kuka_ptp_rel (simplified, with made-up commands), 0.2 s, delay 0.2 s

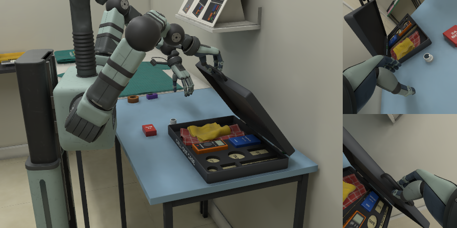R joints 146 10 81 104 69 1 -6, 474 49 1101, 30 7 -95, 92 25 31, 0, tips 13 31 104, 18 44 105, 3 44 105, -11 42 103. L joints 170 28 -41 114 -32 -42 -80, 383 369 924, 0 -1 -100, -57 82 -1, 66, tips 13 0 105, 17 -79 105, 3 -79 105, -11 -79 102. Torso joints 613. Base. Camera 258 -1296 1484, 5 93 -37, 100 -6 -2

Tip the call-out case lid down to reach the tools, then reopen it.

R: PTP_REL {A1 1.65, A2 0.41, A3 -1.00, A4 3.72, A5 -1.19, A6 -2.39, A7 3.18}
R: GRIP(0.0)
L: PTP_REL {A1 0.02, A2 0.02, A3 -0.03, A4 -0.03, A5 -0.01, A6 -0.05, A7 0.00}
L: GRIP(65.8)
